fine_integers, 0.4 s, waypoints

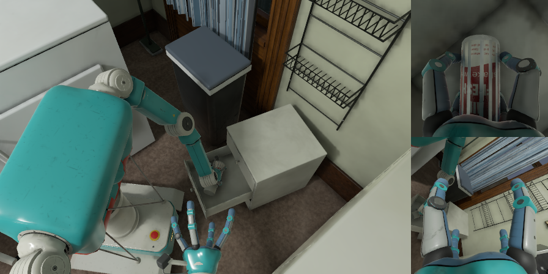R 436 -118 702, -13 99 -7, 95 14 29, 126, tips 0 -73 123, 72 0 123, 0 72 123, -72 0 123. L 411 304 23, 9 51 -85, 81 46 36, 79, tips 0 52 123, 49 0 123, 0 -40 123, -42 0 123. Camera 500 -302 1369, -11 52 -85, 99 13 -5
43643,-11774,70239,-9815,-15273,-12955,12610,0,-7254,12322,7237,0,12328,0,7236,12329,-7236,0,12328,41145,30386,2333,-13444,-25396,-7653,7869,0,5223,12267,4892,0,12304,0,-3986,12282,-4189,0,12280

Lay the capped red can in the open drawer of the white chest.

43583,-11741,70264,-9807,-15298,-12968,12610,0,-7253,12323,7235,0,12329,0,7235,12329,-7235,0,12329,41131,30405,2733,-13443,-25408,-7639,11335,0,5998,12282,5870,0,12309,0,-6733,12127,-6518,0,12219
